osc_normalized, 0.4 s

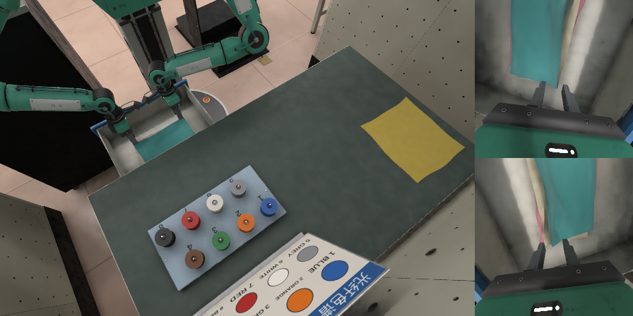R 247 -282 717, 24 1 -97, 97 0 24, 36. L 244 -67 718, 24 0 -97, -97 0 -24, 34. Base. Camera 920 -190 1610, -36 22 -91, 56 83 -2

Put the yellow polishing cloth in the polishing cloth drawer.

[-0.002, -0.002, 0.385, 0.000, 0.100, 0.000, 0.18, -0.003, 0.000, 0.382, -0.001, 0.093, -0.002, 0.19, 0.000, 0.000, 0.000]
